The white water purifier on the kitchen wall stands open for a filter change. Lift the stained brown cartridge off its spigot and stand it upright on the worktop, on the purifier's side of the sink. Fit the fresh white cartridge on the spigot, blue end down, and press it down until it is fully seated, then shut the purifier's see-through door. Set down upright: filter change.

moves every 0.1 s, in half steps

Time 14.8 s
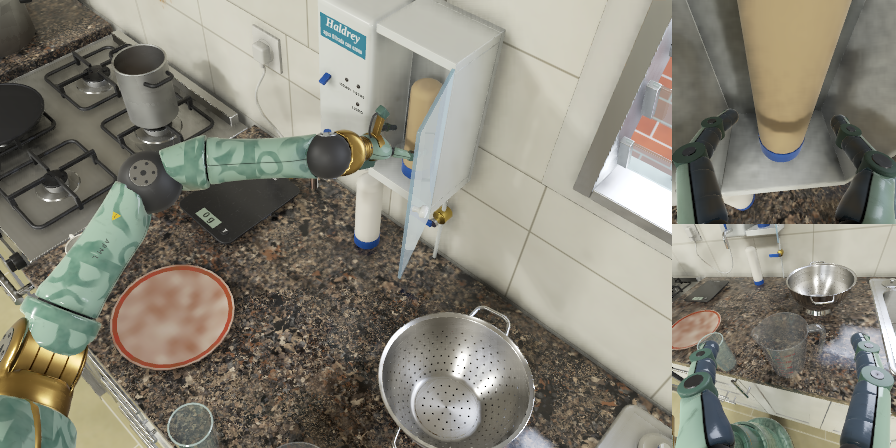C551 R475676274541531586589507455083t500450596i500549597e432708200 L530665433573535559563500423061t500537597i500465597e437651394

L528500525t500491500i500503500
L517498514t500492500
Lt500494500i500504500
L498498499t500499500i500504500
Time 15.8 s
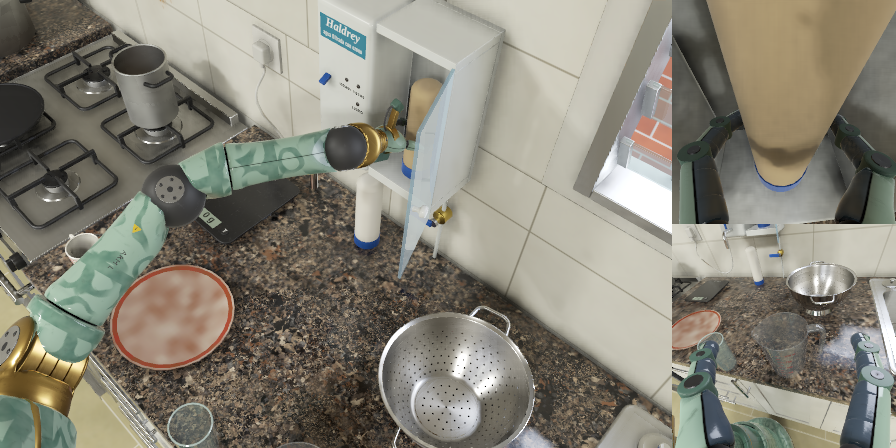C551 R475676274541531586589507455083t500450596i500549597e432708200 L535666438573534559563500423053t500535597i500471597e444653390

Lt500483498i500520495
Lt500471494i500536486
Lt500465487i500544474
Lt500467488
L496498495t500465486i500545472
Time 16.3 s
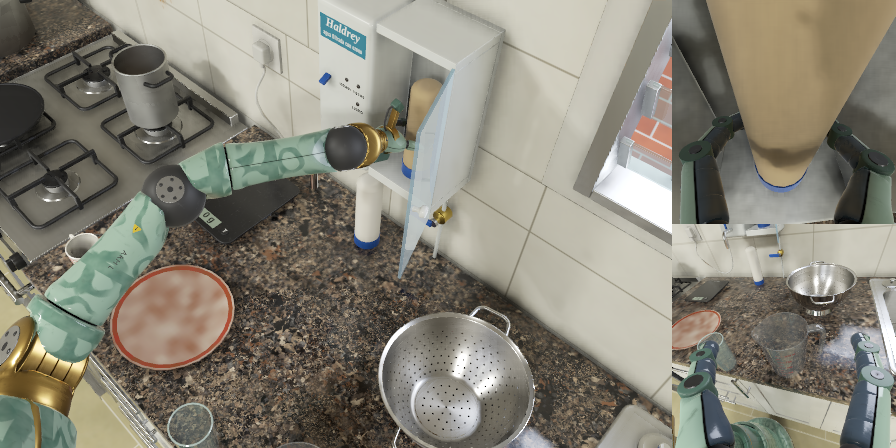C551 R475676274541531586589507455083t500450596i500549597e432708200 L536666438573534559563500423044t500529596i500474597e444653390

hold
hold
hold
L495482497
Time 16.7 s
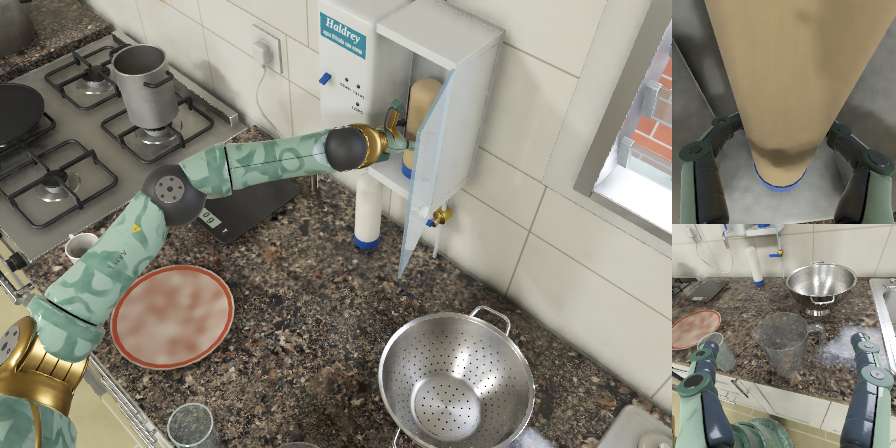C551 R475676274541531586589507455083t500450596i500549597e432708200 L536666437573535559563500423044t500529596i500474597e444653390

L495464497
L491454492
L481456485
L459472468e453484525
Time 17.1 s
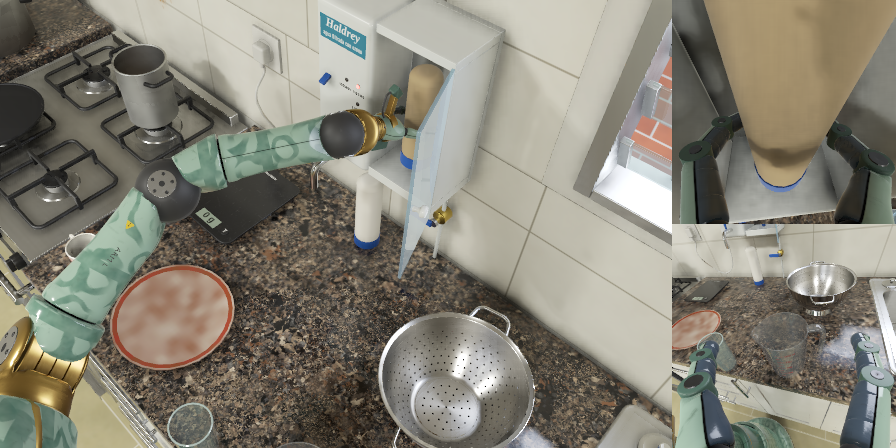C551 R475676274541531586589507455083t500450596i500549597e432708200 L534658436573534559563500422044t500529596i500474597e443650390

L438490452
L426498443
L425504439
L428518436500506500500
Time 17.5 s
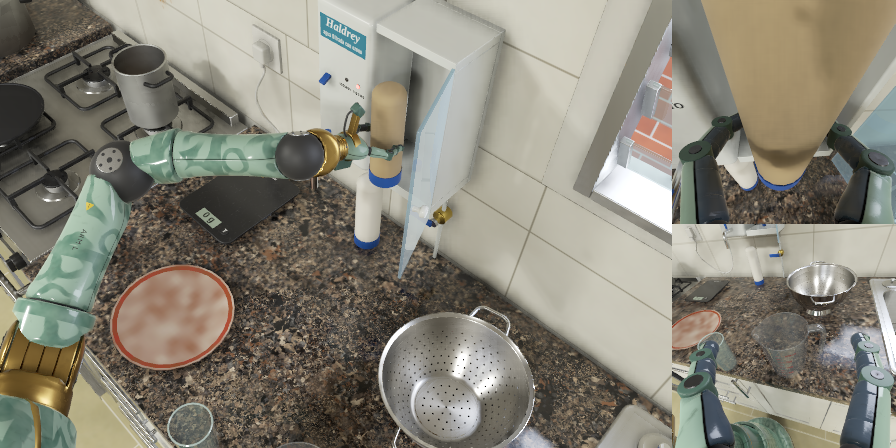C551 R475676274541531586589507455083t500450596i500549597e432708200 L518658423573534559563500422044t500529596i500474597e426650399

L435536436500516500500
L445558441500526500500
L452574445500532500500
L459582446500536500500
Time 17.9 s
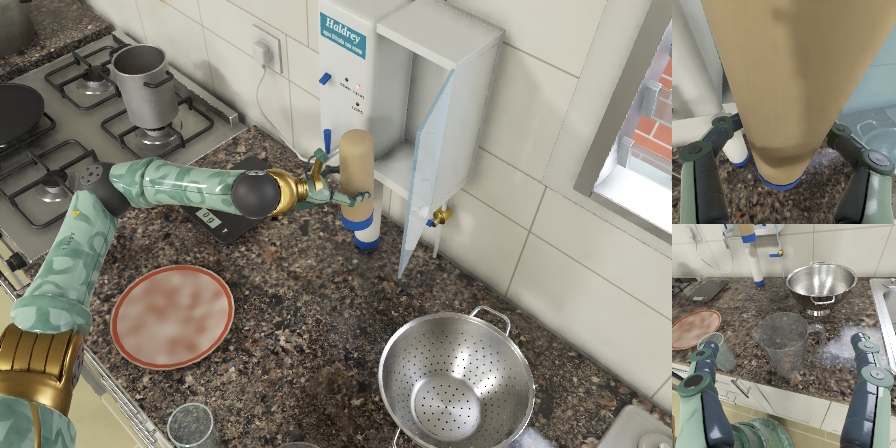C551 R475676274541531586589507455083t500450596i500549597e432708200 L508671411583534543546500411044t500529596i500474596e413668406

L460582443500536500500e461634503
L460580443500536500500e459622489
L459582446501536502500e454604480
L459582448500536500500e451584475
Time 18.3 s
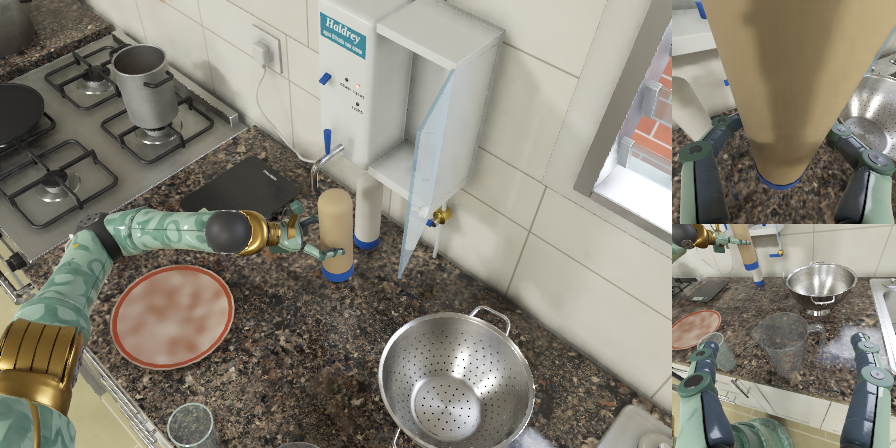C551 R475676274541531586589507455083t500450596i500549597e432708200 L500690399592534520521500402044t500529596i500474596e404695405

L462580449500536500500e446566472
L465584452500532500500e448550472
L469588459500528500500
L476590470500520500500
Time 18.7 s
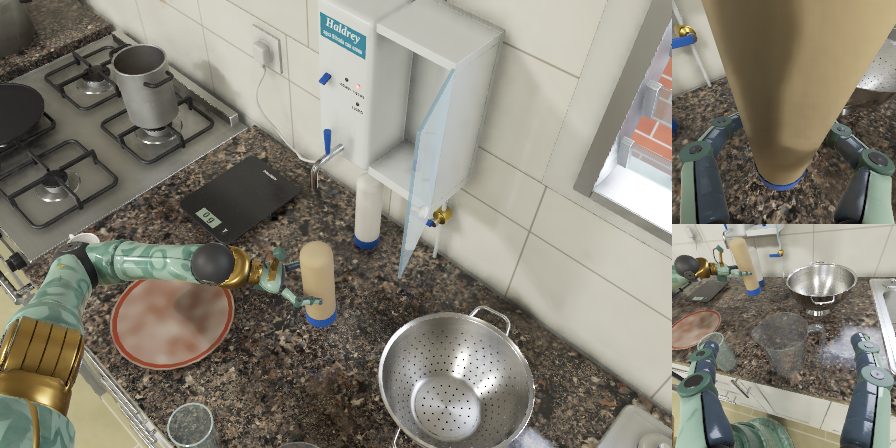C551 R475676274541531586589507455083t500450596i500549597e432708200 L493709389594534499498500400044t500529596i500474596e393707398

L486588481500512500500
L493570492
L497546497
L498522499
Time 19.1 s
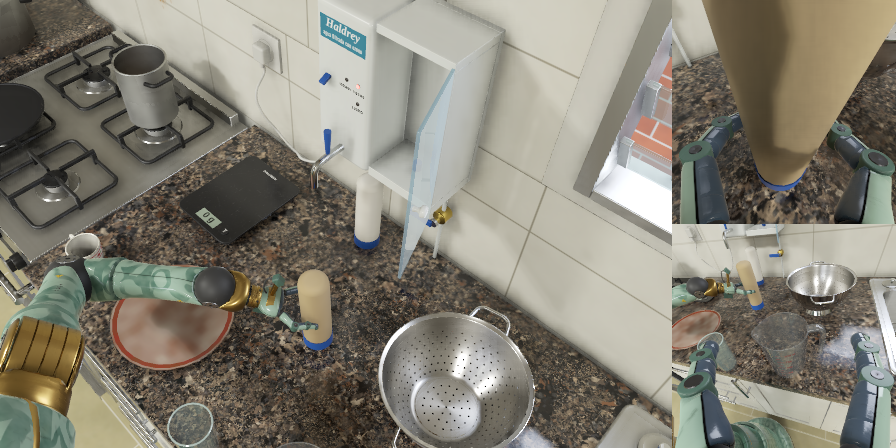C551 R475676274541531586589507455083t500450596i500549597e432708200 L492722387594534495495500400044t500529596i500474596e389711395

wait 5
L498496501
hold
hold
hold
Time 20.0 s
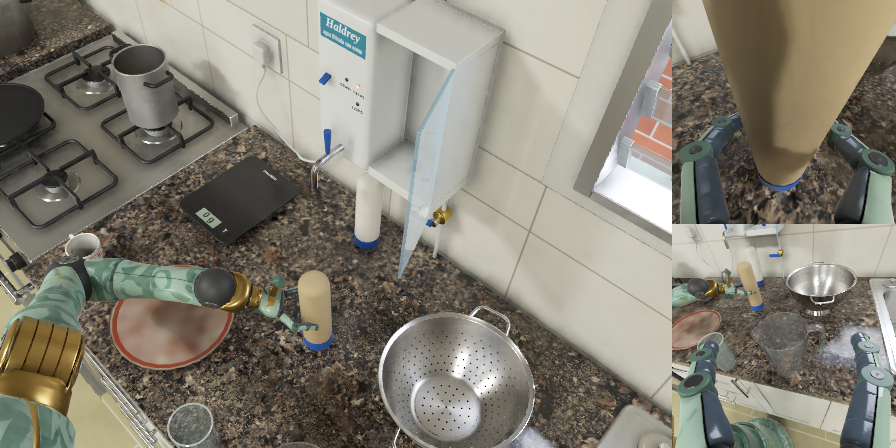C551 R475676274541531586589507455083t500450596i500549597e432708200 L492723387594534496495500400044t500529596i500474596e389712395

L498508499
L498520499
L498524499
L498522499t500473492i500538483
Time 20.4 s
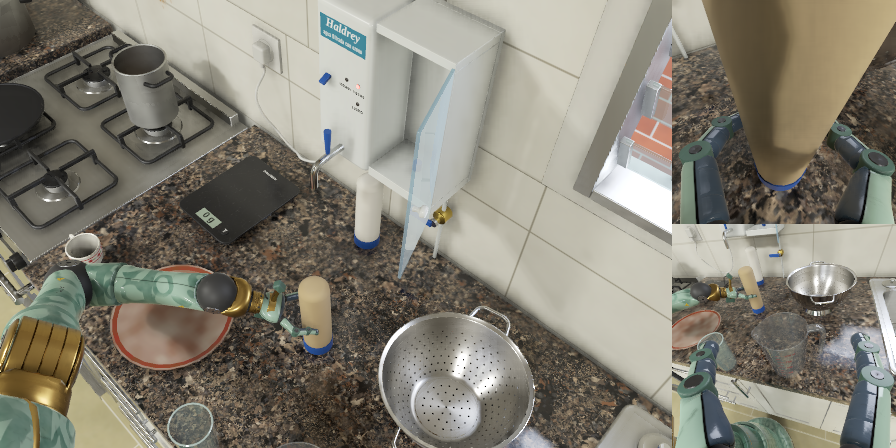C551 R475676274541531586589507455083t500450596i500549597e432708200 L492727387594534496495500400044t500529596i500474596e389713394

L498514499t500490499i500515498
L498506501t500501500i500499500
Lt500503500i500497500
Lt500505500i500496500
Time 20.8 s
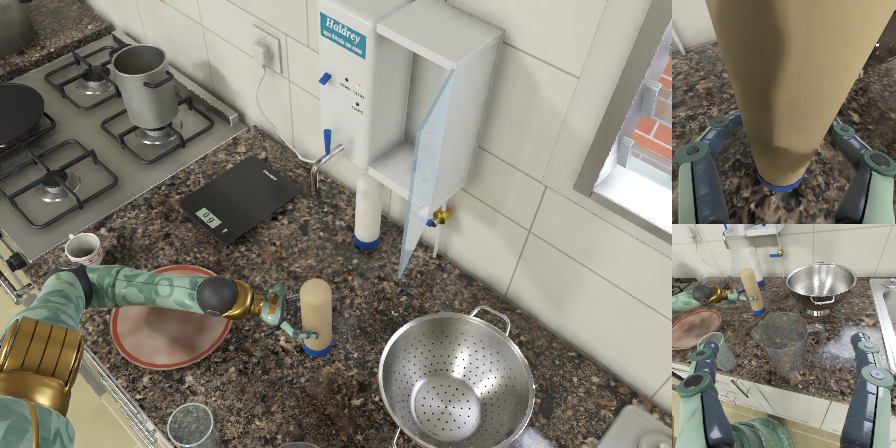C551 R475676274541531586589507455083t500450596i500549597e432708200 L492728387594534496495500400049t500531596i500471597e389714393

Lt500508500i500491500
Lt500506500i500492500
Lt500503500i500495500
hold
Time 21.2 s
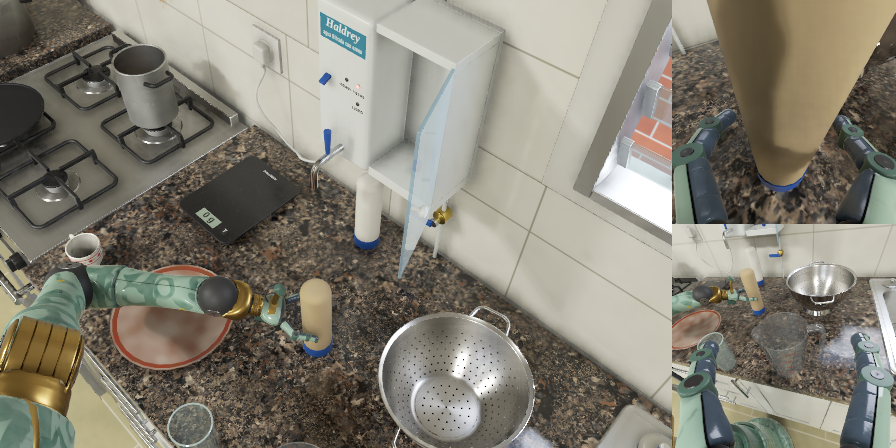C551 R475676274541531586589507455083t500450596i500549597e432708200 L492729388594534496495500400063t500538596i500463597e389714393

L485498500t500505500i500494500
L467496502
L446494508
L432492518498496501500
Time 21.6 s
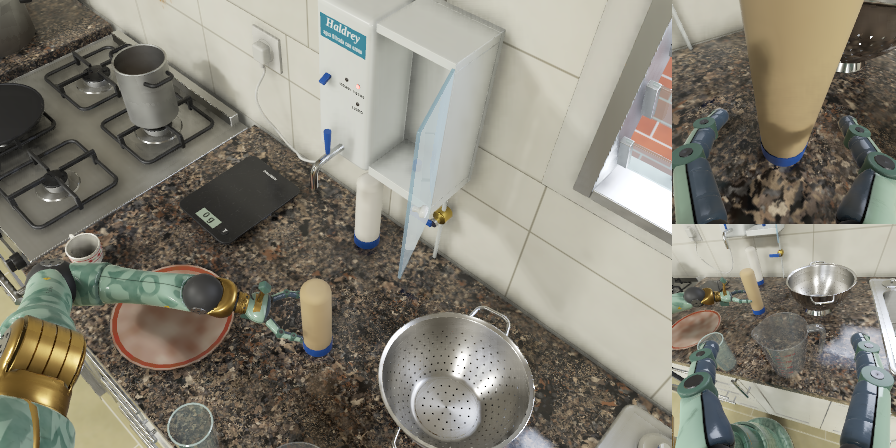C551 R475676274541531586589507455083t500450596i500549597e432708200 L486728388594534496495500400073t500542596i500458597e382711393

L435494542498488501500
L450494569499478498500
L464494588502472499500
L471496597500468500500
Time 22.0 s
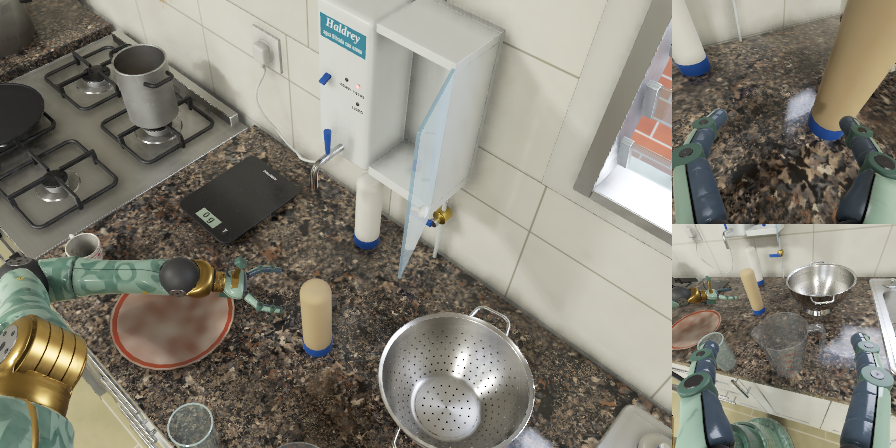C551 R475676274541531586589507455083t500450596i500549597e432708200 L475727402594534509509500400074t500543596i500458597e372707390

L473496598500468500500e493500496
L475494597500468500500
L495494595500472500500
L521496590500476500500
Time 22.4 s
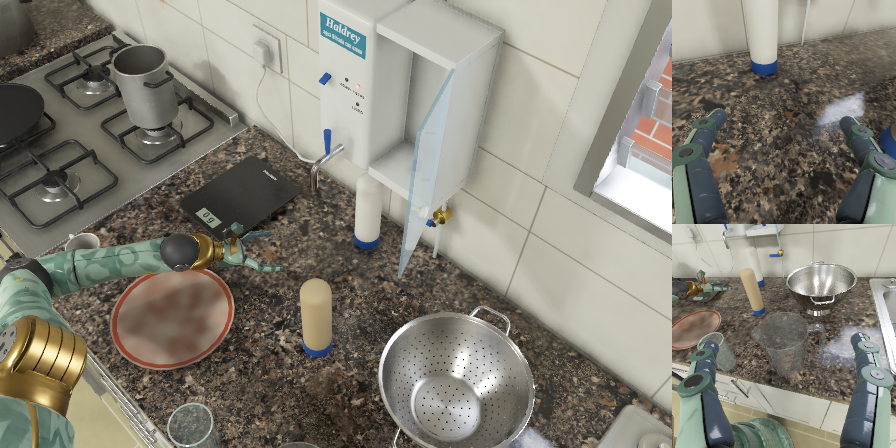C551 R475676274541531586589507455083t500450596i500549597e432708200 L472726426589534531533500406074t500543596i500458597e373707390

L550498577500484500500
L574498557500492500500
L584498544500496500500
L582498536
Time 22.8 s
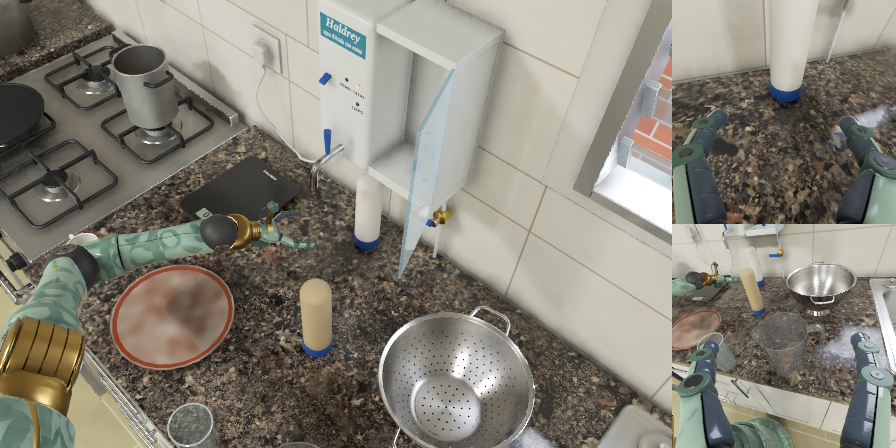C551 R475676274541531586589507455083t500450596i500549597e432708200 L488727438586535536539499408074t500543596i500458597e390707398

L565496528
L546496520
L524498510
hold
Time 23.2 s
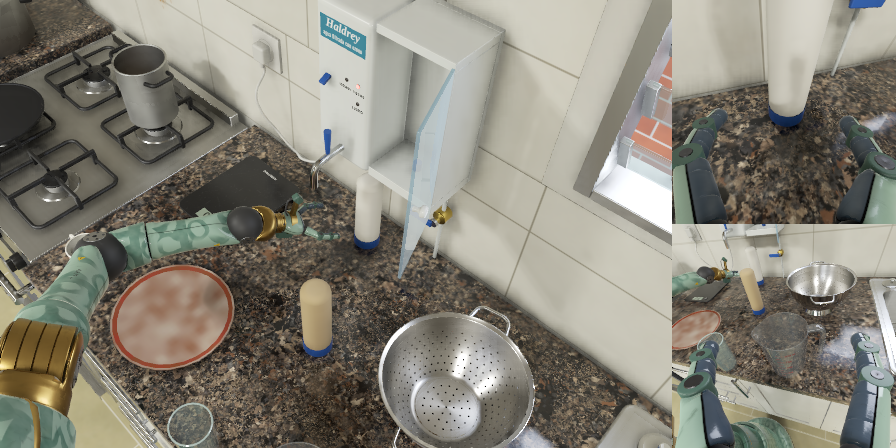C551 R475676274541531586589507455083t500450596i500549597e432708200 L497726442586535537539500408074t500543596i500458597e402704401

hold
hold
hold
L513500502t500495500i500504500
L531502505
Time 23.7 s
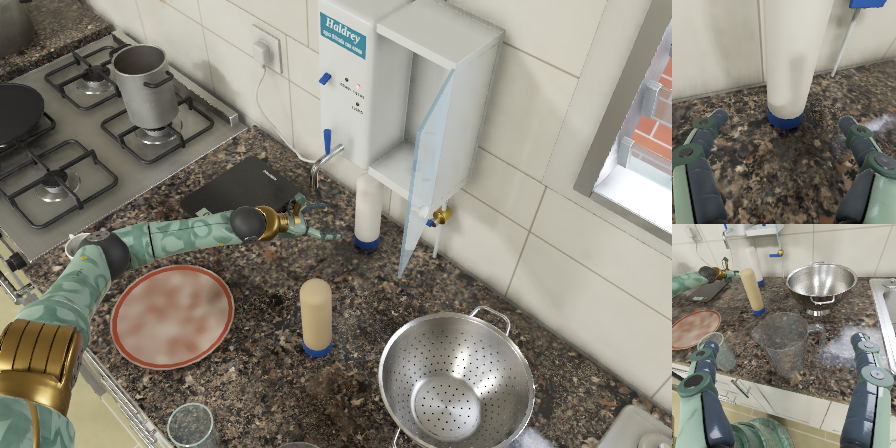C551 R475676274541531586589507455083t500450596i500549597e432708200 L499727443586535537539499408070t500541596i500459597e403703402

L547504511i500504500
L557506516t500496501i500507501
L555504517t500484500i500524499
L546500515502500499500t500496501i500509500
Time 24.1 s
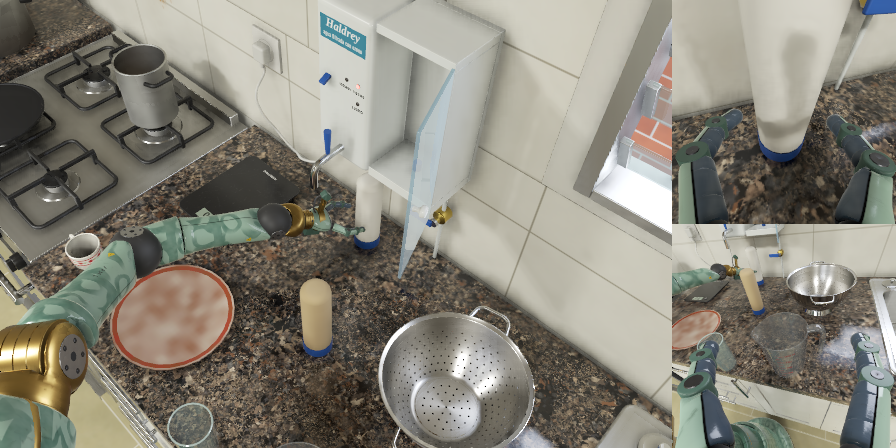C551 R475676274541531586589507455083t500450596i500549597e432708200 L511728447586535537539500408047t500530597i500473598e417701402

L538498514t500484499i500525496
L529496512t500505499i500504499
L518496505t500506499i500501499
L508498500t500493499i500517495
